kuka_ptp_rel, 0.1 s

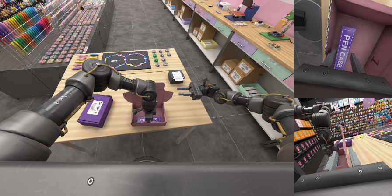R joints 61 46 -102 69 20 67 -109, 551 -210 200, -3 100 0, 100 3 0, 36. L joints 79 -5 -116 86 -64 -9 93, 437 -10 42, 0 0 -100, 100 3 0, 47. Torso joints 828. Base. Head 0 54. Camera 124 0 714, 59 0 -81, 0 -100 0

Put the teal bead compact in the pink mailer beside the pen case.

L: PTP_REL {A1 2.04, A2 2.15, A3 1.43, A4 3.70, A5 -1.48, A6 0.64, A7 1.28}
